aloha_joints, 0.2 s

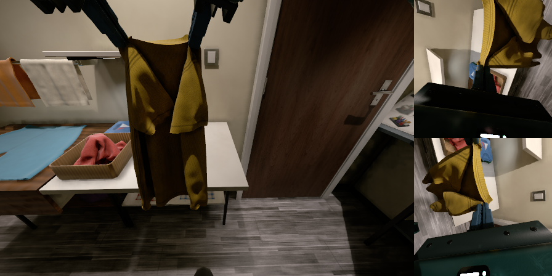R joints 127 19 -66 92 -90 94 -20, 420 13 453, 65 32 -69, 71 5 70, 3. L joints 139 40 -80 100 99 -98 -34, 422 150 455, 69 -10 -71, -71 8 -70, 3. Torso joints 257. Base. Head -1 31. Camera 117 -1 428, 85 -2 -52, -2 -100 0
[2.422, 0.704, -1.388, 1.742, 1.724, -1.706, -0.585, 0.02, 2.218, 0.325, -1.148, 1.607, -1.564, 1.647, -0.355, 0.03, 0.257, 0.000, 0.000, 0.000, -0.020, 0.547]

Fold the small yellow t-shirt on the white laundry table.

[2.423, 0.705, -1.388, 1.742, 1.725, -1.707, -0.584, 0.00, 2.219, 0.324, -1.148, 1.606, -1.564, 1.648, -0.355, 0.01, 0.257, 0.001, 0.000, -0.001, -0.020, 0.548]
